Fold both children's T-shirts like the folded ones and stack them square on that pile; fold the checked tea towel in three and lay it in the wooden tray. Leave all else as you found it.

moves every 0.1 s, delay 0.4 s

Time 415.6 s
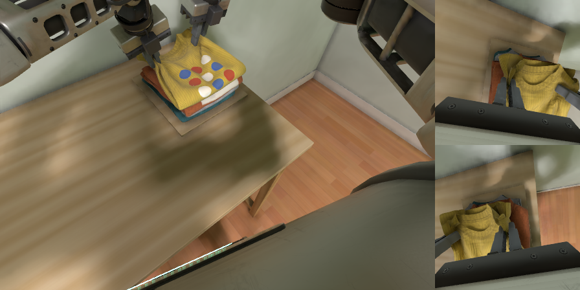C558 R485589392471595509573516566007e547528331 L459589369497595531578483560006e431533287 E478558

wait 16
R500502501499500500500 L500502502499500499500
R499503502 L499503503
R499504502498500499500 L499504504499500499500
R499503502 L498504503
R499502501 L499503502
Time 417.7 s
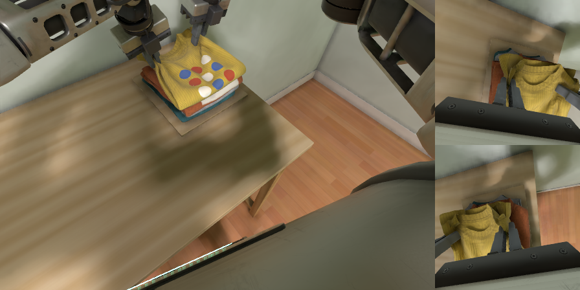C558 R485589392471595509573516566007e547528331 L459589369497595531578483560006e431533287 E478558

hold
hold
hold
hold
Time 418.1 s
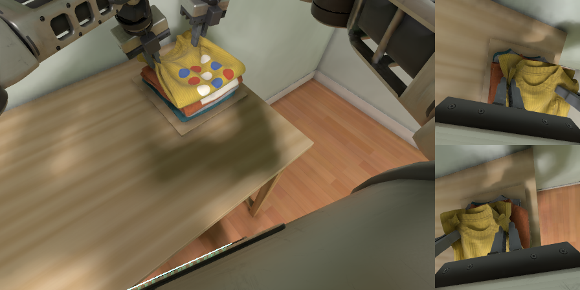C558 R485590392472596507573517566007e543529331 L459590371498596530578483560006e434534287 E478558

hold
R500500501500499500519 L499500499500500500519
R501500502 L498500499
R501500502 L498500498499501500500
R502499502 L498499498
R502499502 L498499498
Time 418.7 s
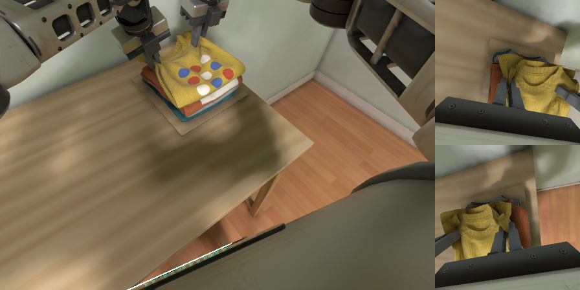C558 R485590393472596507573517566007e543530331 L459590371498595530578483560006e434534287 E478558

R502499502 L498499498
L498500499
hold
L500500500
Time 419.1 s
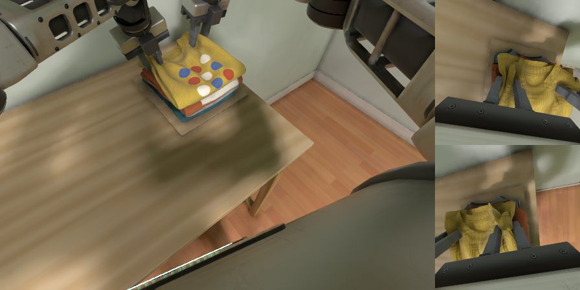C558 R486590393471596507573517567026e542530331 L458590370498596529579484559025e433534287 E478558

hold
hold
hold
hold
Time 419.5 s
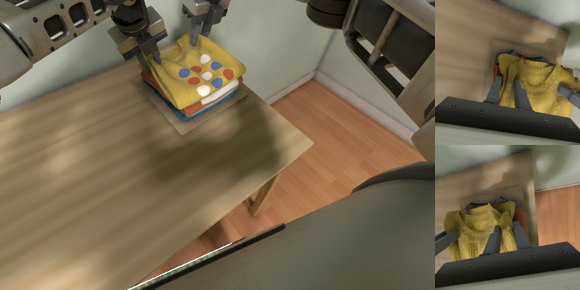C558 R486590394471596507573517567026e542530331 L457590370498596529579483559025e432534287 E478558

hold
R503498503 L497498498
R507496506 L494496495501499500500
R510495508 L490494492
R513495510501500501500 L487494489
R515496512 L486495488501500501500
R515496512501501501500 L486496488
R512495508 L488495489501500501500
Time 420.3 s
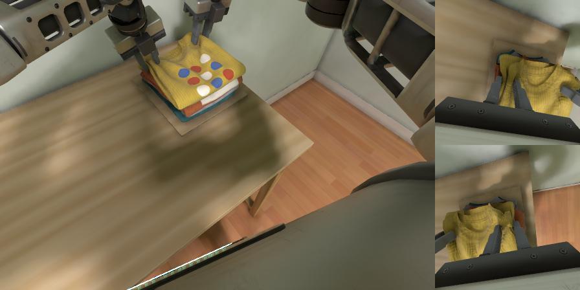C558 R488589395471596507573517566026e542530331 L456589369498596529579483560025e429534286 E478558

R511492505502500500500 L492492490501500502500
R509488503503500500500 L495489491500500502500
R509486502503500501500 L496486492500499502500
R507483500502501501500 L497483493501499502500
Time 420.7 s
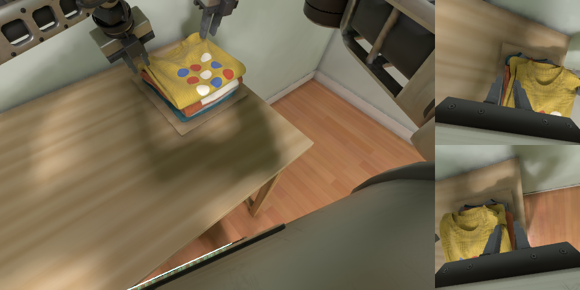C558 R493587400470595508573517566026e541529330 L451587364497595531578483560025e419533283 E478558

R506480500502501500500 L500480494501500503500
R505482499502500500500 L501481495
R504486499502500500500 L501486497500500502500
R502492499 L501493499
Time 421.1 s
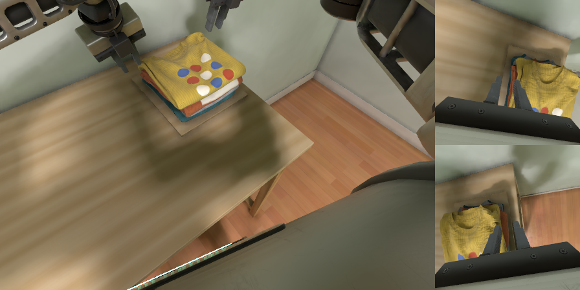C558 R498583401470595511573515567026e548527331 L448583360494595532579485560025e414531281 E478558

hold
hold
L500500500
hold
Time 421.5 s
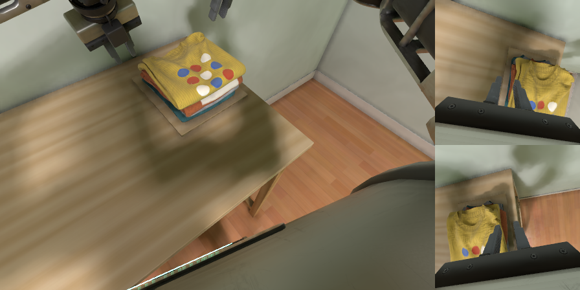C558 R500576401470594514573514567026e554523331 L448576358492594533579486560025e412527280 E478558

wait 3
R504496491501498498534 L497495488500502502518
R509491479501496496500 L493490475499504504500
R514486468502495493500 L490485463499506506500
R515486462503494492500e537480491 L488485456498507508500
R515487460504492491500e535482489 L485488457498508508500
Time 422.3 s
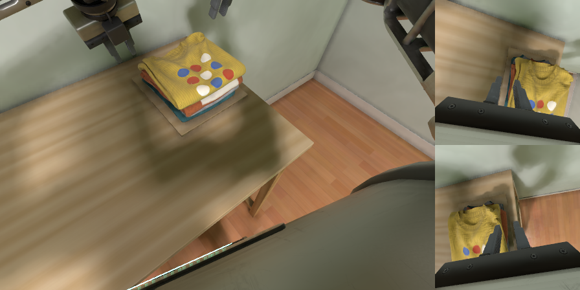C558 R500575401470594515573513567026e554522331 L448574358491594533579487560025e413526280 E478558

R513490461503491492500e528488490 L483492462499508507500
R510493463502488496500 L481496468501507506500
R509495464502485499500 L481499472503506504500
R508495466502483501500 L481500474504506502500e476499471
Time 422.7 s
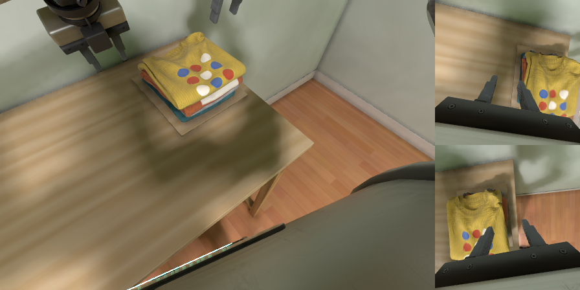C558 R505570389477596516569504572060e568516329 L444569343485593533584495553043e403522273 E478558

R507496466502482501500 L482501475504506502500e478498470
R506496467502482501500 L482502477504505502500
R506496468502483501500 L482502479504505502500
R505497469502483502500e519501488 L481503481504505502500
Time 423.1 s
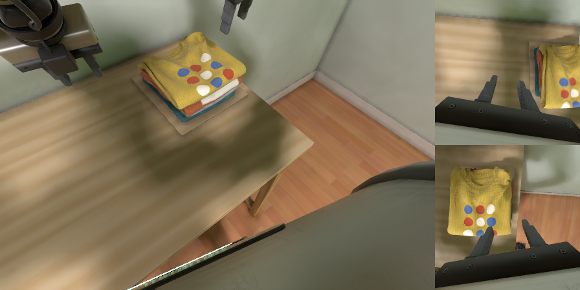C558 R510566373481596518556496583060e581513324 L437567329481591536590501544043e392521263 E478558

R504498470502483501500e518500488 L481505483504505502500
R503499471502483501500 L481507486504506502500
R502499473502483501500 L481509489504506502500
R501499478502486501500 L484508492503504502500
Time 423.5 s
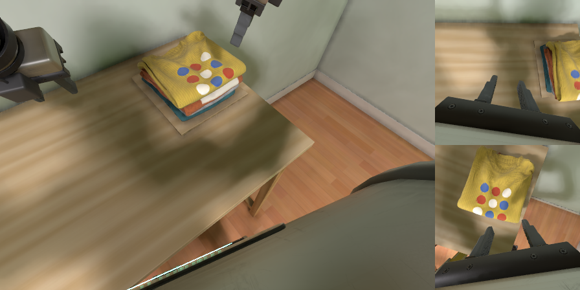C558 R513563358475595516532493594060e592514318 L429566319482588544593501536043e383520250 E478558

R501500485501490501500 L488507495503503501500
R500500492500494501500
R500500498500498500500 L498501500
R500500500
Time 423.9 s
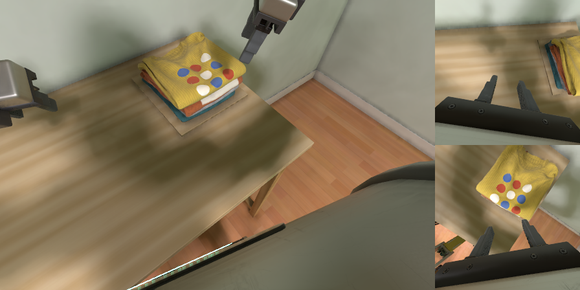C558 R514563347470594513511490599060e599516314 L422570313483585550596502529043e377523236 E478558

hold
L500500500 B500500499
B499500494
B497500485
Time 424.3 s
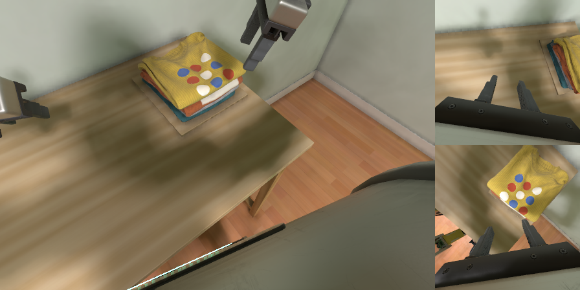C558 R514563342467594510498488599060e600516312 L418572311484583553597502526043e376525231 E478558

B494500474
R501500500 L501500500 B492500463
B490500453
R501500500 L501500501 B489501444
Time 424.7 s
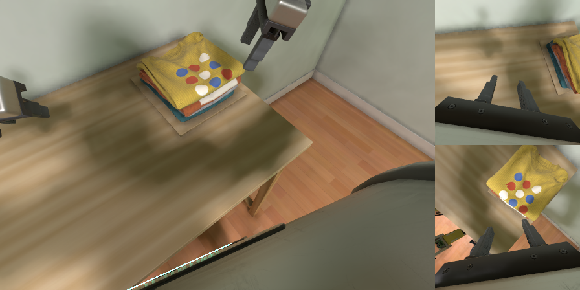C558 R514563342467594510498489599060e600516313 L417572311484583553597502526043e376525230 E478558

B488501437
R501500499 L500500500500501501500 B486501431
L500500500 B485501426
L501499500500500500500 B484501422
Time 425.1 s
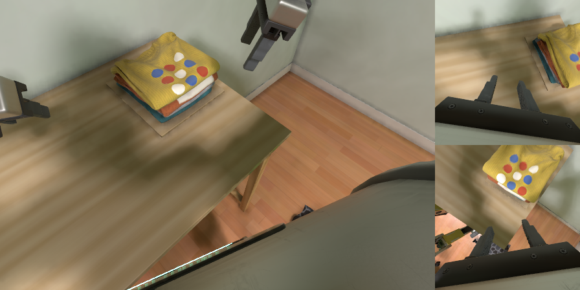C558 R515563342467594510498489599060e598516315 L418572311484583553597502526043e375525229 E478558

B484501420
B484501420
B484501422
B485501424
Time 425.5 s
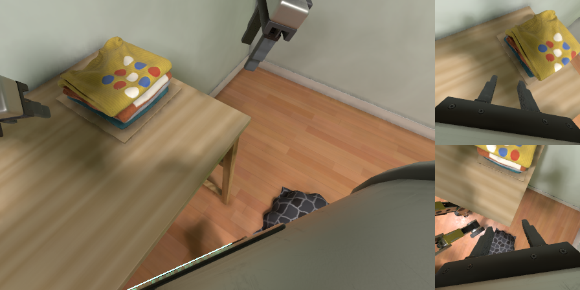C558 R515563342467594510498489599060e598516315 L418572312484583553597503525043e375525228 E478558

B486501429
B487501435
B488501442
L499500499 B490501450
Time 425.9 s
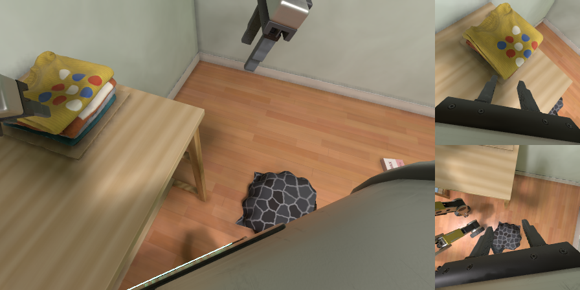C558 R515563342467594510498489599060e598516315 L418572312484583553597503526043e375525229 E478558

B492500460
R499500501 B494500470
B496500481
R499500500 B498500492
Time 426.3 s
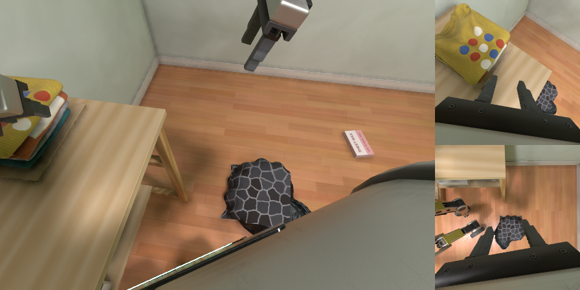C558 R515563342467594510498489599060e599516314 L418572312484583553597503526043e375525230 E478558

R498500500 L499500499 B492500499
B478500501
B462500500
B451500500
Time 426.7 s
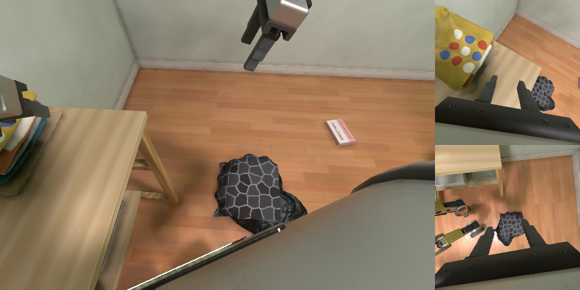C558 R515563342467594510498488599060e600516312 L418572311484583553597503526043e376525231 E478558

B447500500
B450500501
B460500500
B475500500
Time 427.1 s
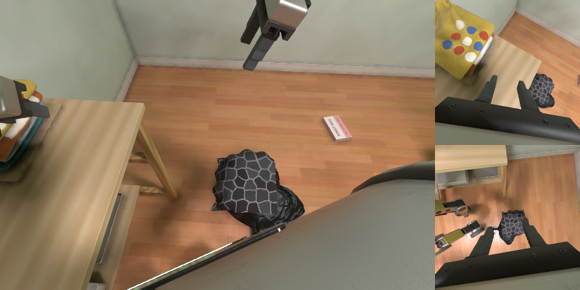C558 R514563342467594510498489599060e599516315 L418572311484583553597503526043e375525233 E478558

B491500501
L499502502 B500500505
B502500512
B501500521
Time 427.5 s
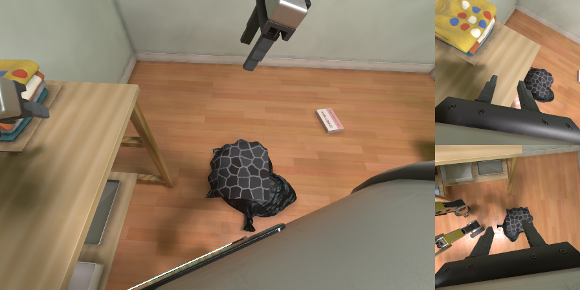C558 R514563342467594510498488599060e599516314 L417571311484583554597503526043e375525233 E478558

B500500529
B500500537
R499500500 L499500500 B499500544
L499500499 B499500551
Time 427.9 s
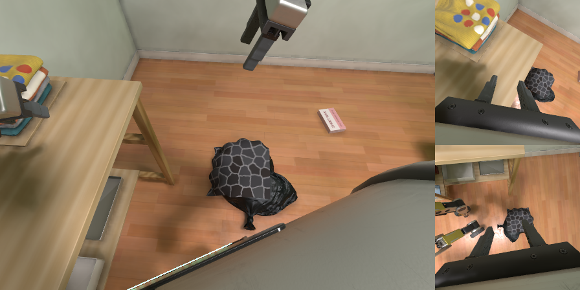C558 R514563342467594510498489599060e601516311 L417572311484583553597503526043e376525232 E478558

L500500499500499500500 B500500557
L500500500 B500500562
R499501500500499500500 B500500567
B500500572
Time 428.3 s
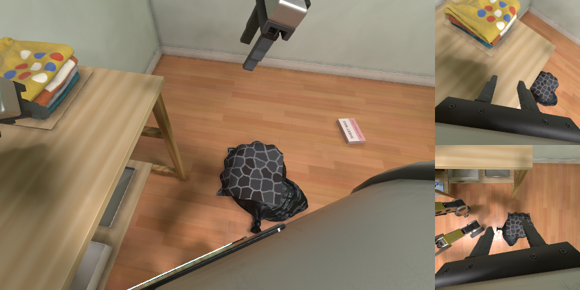C558 R514563342467594510498489599060e602516310 L417572311484583553597503526043e376525233 E478558

L500500499 B500500576
B500500579
B500500582
B500500583
